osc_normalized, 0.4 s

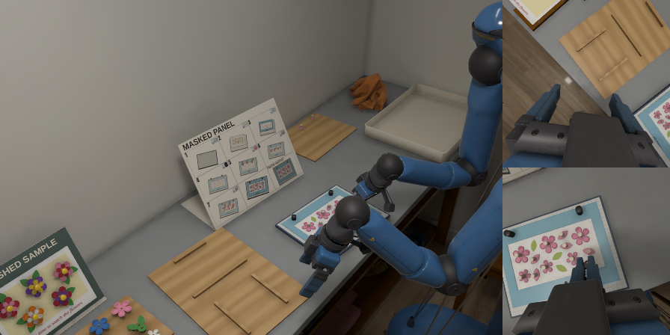R 397 -166 64, 31 -34 -89, -74 -67 0, 8. L 546 263 182, 42 2 -91, 5 -100 0, 94. Base. Camera 536 1093 1107, 13 -80 -59, -99 -12 -4

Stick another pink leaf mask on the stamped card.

[-0.002, 0.001, -0.065, 0.000, 0.000, 0.000, 1.00, 0.000, 0.000, 0.000, 0.000, 0.000, 0.000, -1.00, 0.000, 0.000, 0.000]
